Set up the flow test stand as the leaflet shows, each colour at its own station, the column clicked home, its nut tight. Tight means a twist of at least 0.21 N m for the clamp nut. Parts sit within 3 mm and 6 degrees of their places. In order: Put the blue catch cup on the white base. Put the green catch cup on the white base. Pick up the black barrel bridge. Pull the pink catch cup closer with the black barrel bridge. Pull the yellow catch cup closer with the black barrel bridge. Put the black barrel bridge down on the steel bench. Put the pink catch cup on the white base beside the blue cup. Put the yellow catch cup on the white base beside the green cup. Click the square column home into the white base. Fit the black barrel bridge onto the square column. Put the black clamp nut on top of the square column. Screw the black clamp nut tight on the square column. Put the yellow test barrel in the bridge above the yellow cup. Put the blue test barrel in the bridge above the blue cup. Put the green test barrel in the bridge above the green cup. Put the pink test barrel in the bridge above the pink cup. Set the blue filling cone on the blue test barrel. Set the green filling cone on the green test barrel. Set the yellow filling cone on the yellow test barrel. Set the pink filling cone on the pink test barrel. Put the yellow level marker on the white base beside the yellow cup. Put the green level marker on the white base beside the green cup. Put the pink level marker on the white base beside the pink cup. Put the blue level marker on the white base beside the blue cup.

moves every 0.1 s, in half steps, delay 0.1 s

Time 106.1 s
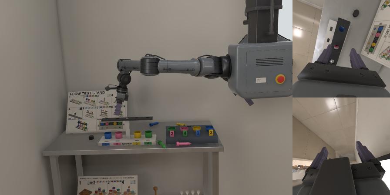C512 R653603667558581491515500599094e670498688 L450607663474597498492500600059e504533602

R500536500e501538498 Le503508503
R500534500e501534498 Le505508504
R500530500e501530498 Le505506504
R500524500e500524500 Le503504503
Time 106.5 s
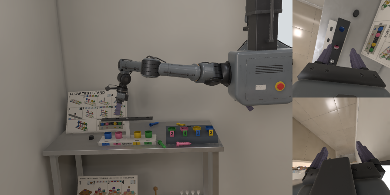C512 R653612667557581491515500599094e671507687 L450607663475597498492500600059e505535603

R500520500e500520500 Le503502503
R500516500e500516500 L500502500e503502503
R500512500e500512500
R500508500
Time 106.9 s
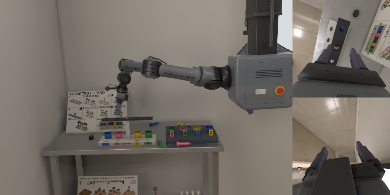C512 R653616667557581491515500599094e671511687 L450607663475597498492500600059e505536603

hold
hold
R500500500
hold
hold
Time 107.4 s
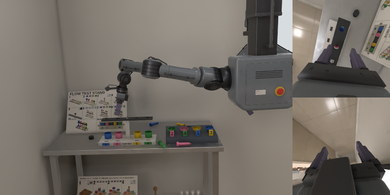C512 R653617667557581491515500599094e671511687 L450608663475597498492500600059e505536603

L489500504500498506500
L477502509498494512500e500490516
L460502513496490520500e500482524
L445502519497486529500e497484537
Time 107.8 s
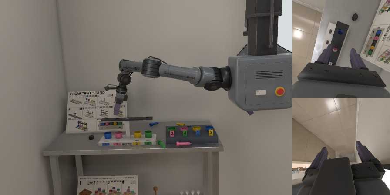C512 R653617667557581491515500599094e671511687 L445608664467594495488501599059e505534606

L436502522496484533500e496488544
L434502522494484535500e494498553
L434500522493484536500
L434500522493484536500
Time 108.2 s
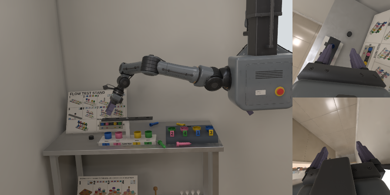C512 R653617667557581491515500599094e671511687 L431608669445583486476501597059e504535617

L436500522491484535500
L439502519491484532500
L440514518490484531500
L441532513487484531500
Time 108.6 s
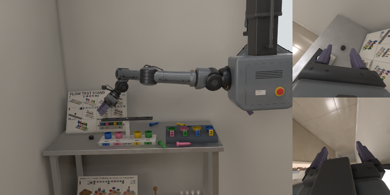C512 R653617667557581491515500599094e671511687 L417609674430566474465499594059e501557628

L457562508489486525500
L468578510492490522500
L477592509493494515500
L485598508497496510500
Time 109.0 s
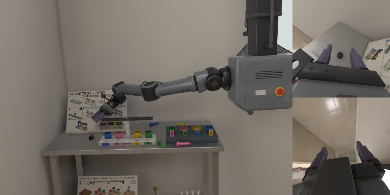C512 R653617667557581491515500599094e671511687 L410623675424554464457500590059e503571633

L489580507498498509500
L492554506498500506500
L493526505
L497508503
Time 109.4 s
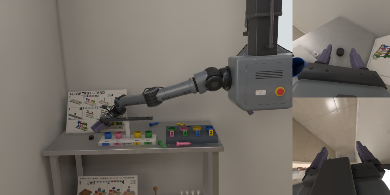C512 R653617667557581491515500599094e671511687 L407638676423550461455500589059e506580638

hold
hold
L496508499
L493516496
L487524494
